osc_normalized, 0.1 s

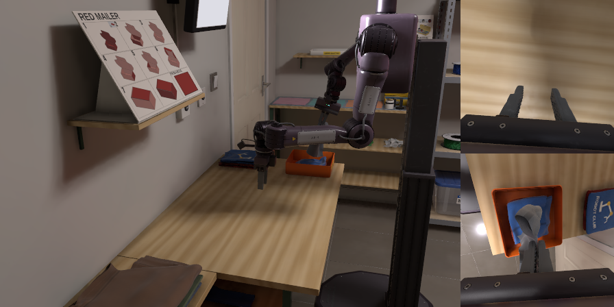R 298 -253 1003, 30 0 -95, 95 1 30, 3. L 447 273 902, 5 0 -100, 1 -100 0, 45. Base. Camera 88 1701 1512, 30 -90 -32, -95 -31 -2

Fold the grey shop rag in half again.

[-0.002, -0.001, 0.000, 0.000, 0.000, 0.000, 1.00, 0.000, 0.000, 0.000, 0.000, 0.000, 0.000, 0.18, -0.004, 0.000, 0.000]
